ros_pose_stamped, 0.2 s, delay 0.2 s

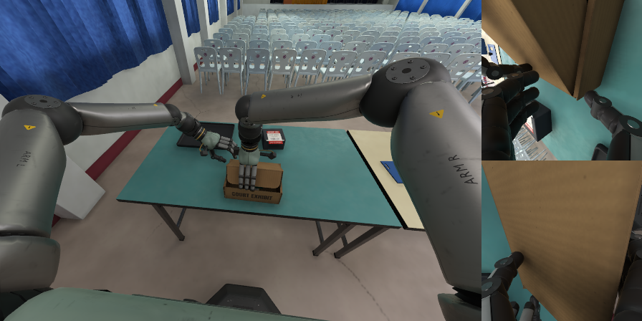R 576 20 120, 9 -1 -100, -99 3 -9, 121, tips 0 -61 146, 23 78 144, 0 78 144, -23 77 145. L 649 116 124, -1 -71 -71, 2 71 -71, 59, tips 0 39 145, 23 -37 147, 0 -38 147, -23 -38 147. Base. Head 6 46. Camera 136 10 632, 69 7 -72, 10 -99 0
right_pose: {position: {x: 0.5756, y: 0.0201, z: 0.1195}, orientation: {x: -0.694, y: 0.718, z: -0.036, w: 0.031}}
right_gripper: {position: 0.1212}
right_thumb: {thumb_x: 0.0000, thumb_y: -0.0605, thumb_z: 0.1460}
right_index: {index_x: 0.0230, index_y: 0.0783, index_z: 0.1436}
right_middle: {middle_x: 0.0000, middle_y: 0.0784, middle_z: 0.1445}
right_ring: {ring_x: -0.0230, ring_y: 0.0771, ring_z: 0.1447}
left_pose: {position: {x: 0.6489, y: 0.1155, z: 0.1235}, orientation: {x: -0.011, y: -0.924, z: 0.383, w: 0.001}}
left_gripper: {position: 0.0592}
left_thumb: {thumb_x: 0.0000, thumb_y: 0.0393, thumb_z: 0.1448}
left_index: {index_x: 0.0230, index_y: -0.0373, index_z: 0.1471}
left_middle: {middle_x: 0.0000, middle_y: -0.0375, middle_z: 0.1467}
left_ring: {ring_x: -0.0230, ring_y: -0.0375, ring_z: 0.1468}
base: {forward: 0.0000, left: 0.0000, turn_left: 0.000}
head: {pan: 0.101, tilt: 0.797}

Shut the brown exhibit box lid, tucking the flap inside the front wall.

right_pose: {position: {x: 0.5791, y: 0.0193, z: 0.1195}, orientation: {x: -0.694, y: 0.718, z: -0.042, w: 0.039}}
right_gripper: {position: 0.1149}
right_thumb: {thumb_x: 0.0000, thumb_y: -0.0543, thumb_z: 0.1471}
right_index: {index_x: 0.0230, index_y: 0.0784, index_z: 0.1435}
right_middle: {middle_x: 0.0000, middle_y: 0.0787, middle_z: 0.1445}
right_ring: {ring_x: -0.0230, ring_y: 0.0740, ring_z: 0.1460}
left_pose: {position: {x: 0.6409, y: 0.1154, z: 0.1123}, orientation: {x: -0.011, y: -0.924, z: 0.383, w: 0.003}}
left_gripper: {position: 0.0594}
left_thumb: {thumb_x: 0.0000, thumb_y: 0.0397, thumb_z: 0.1448}
left_index: {index_x: 0.0230, index_y: -0.0371, index_z: 0.1471}
left_middle: {middle_x: 0.0000, middle_y: -0.0377, middle_z: 0.1468}
left_ring: {ring_x: -0.0230, ring_y: -0.0379, ring_z: 0.1469}
head: {pan: 0.098, tilt: 0.797}
